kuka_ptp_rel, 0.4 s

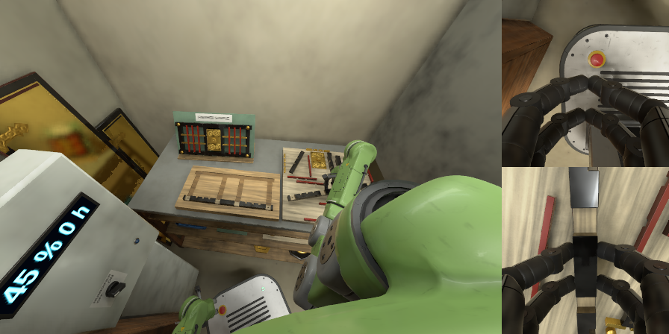R joints 53 -9 58 65 119 149 78, 337 -535 831, 1 0 -100, 98 -21 1, 16, tips 19 -15 146, 18 16 147, -18 16 146, -18 -16 146. L joints -27 -41 18 79 18 -65 135, 158 157 492, 0 0 -100, 0 -100 0, 0, tips 18 8 146, 18 -4 146, -18 -6 146, -18 7 146. Torso joints 656. Base. Head -22 50. Camera 102 -31 1498, 59 -24 -77, -38 -92 0

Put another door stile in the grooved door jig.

R: PTP_REL {A1 -11.62, A2 -15.40, A3 9.63, A4 6.96, A5 1.20, A6 -1.61, A7 -15.70}
R: GRIP(0.8)
L: PTP_REL {A1 -0.16, A2 0.48, A3 -0.94, A4 0.57, A5 0.02, A6 -0.15, A7 0.22}
